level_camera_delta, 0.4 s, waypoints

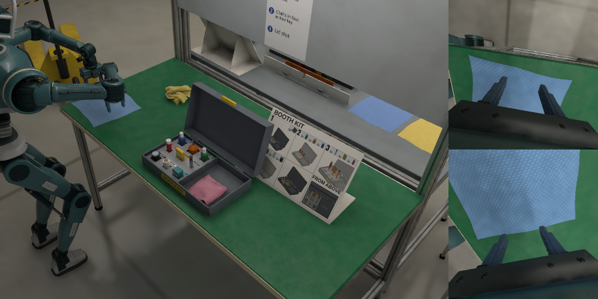R -517 1237 1762, -1 100 0, 78 1 62, 66. L -660 1237 1939, -1 100 0, 77 1 64, 66. Base. Camera 2094, 1 65 76, 100 -1 0

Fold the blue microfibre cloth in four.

R498543501500500500500 L502544499500500499500 B500500500
